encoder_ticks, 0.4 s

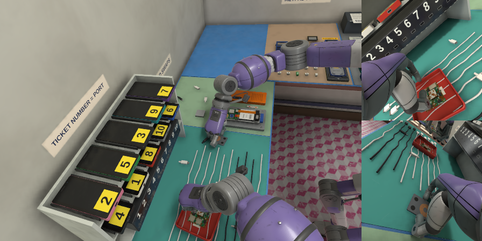R joints 104 31 -77 72 97 -57 -40, 606 -57 -3, 0 1 -100, 30 95 1, 23, tips 17 20 107, 17 73 108, 6 44 66, -10 42 59. L joints 117 56 -89 95 67 -54 32, 619 244 62, 0 0 -100, -98 22 0, 12, tips 18 -28 107, 18 -66 108, 6 -44 74, -10 -40 66. Torso joints 335. Base. Camera 500 504 719, 28 -64 -71, -96 -25 -15
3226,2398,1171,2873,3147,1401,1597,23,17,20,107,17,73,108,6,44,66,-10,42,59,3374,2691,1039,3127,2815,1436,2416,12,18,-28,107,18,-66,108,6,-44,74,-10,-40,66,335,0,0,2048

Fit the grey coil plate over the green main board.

3281,2428,1161,2926,3152,1383,1671,8,17,29,105,19,63,105,6,45,64,-10,43,57,3374,2691,1039,3127,2814,1436,2417,12,18,-27,106,18,-66,108,6,-44,75,-10,-40,66,335,0,0,2048
